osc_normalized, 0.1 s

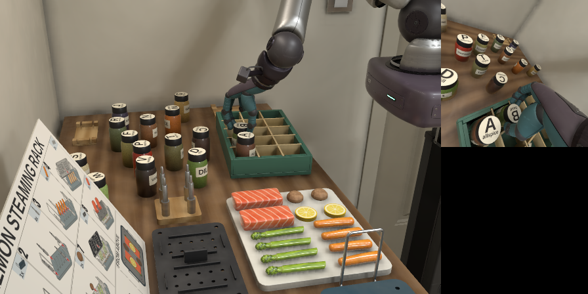R 454 -72 955, -1 -1 -100, 62 -79 0, 41, tips 15 16 124, 24 71 126, 6 73 126, -10 43 56, -22 42 51. Base. Camera 632 997 1408, -11 -90 -43, -99 12 1

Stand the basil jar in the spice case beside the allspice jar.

[0.049, -0.009, 0.057, 0.000, 0.000, 0.000, -0.23, 0.000, 0.000, 0.000, 0.000, 0.000, 0.000, 0.000, 0.000, 0.000, 0.000, -0.001, 0.011, 0.003, -0.004, 0.013, 0.000, 0.000, 0.000]
